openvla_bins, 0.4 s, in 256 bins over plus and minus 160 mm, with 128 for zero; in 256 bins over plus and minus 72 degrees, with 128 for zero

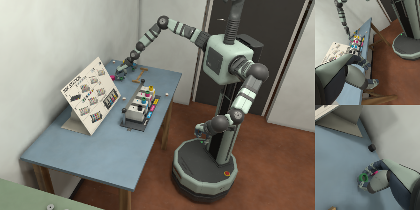R -264 -199 1950, -7 80 59, -98 4 -17, 21, tips 13 22 104, 20 56 105, 5 55 105, -8 35 48. L 208 160 1246, -7 80 59, 41 56 -72, 39, tips 13 -14 105, 20 -65 105, 5 -65 105, -8 -34 56. Base. Camera 1864, 7 -80 -59

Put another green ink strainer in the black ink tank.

129 124 125 128 128 128 18 128 131 127 128 126 127 128 127 128 128 129 128 128 128 128 128 128 128 121 128 128 128 128 128 128 128 128 128 128 128 128 128 128 128
